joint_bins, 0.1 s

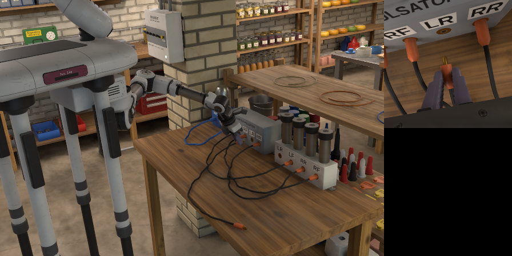R joints -43 97 106 106 -71 -59 -56, 811 -84 53, 40 -7 -91, -24 -97 -2, 15. Torso joints 646. Base. Camera -484 -1316 858, 59 71 -38, 75 -66 -6

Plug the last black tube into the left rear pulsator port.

128 128 128 128 128 128 128 0 128 128 128 128
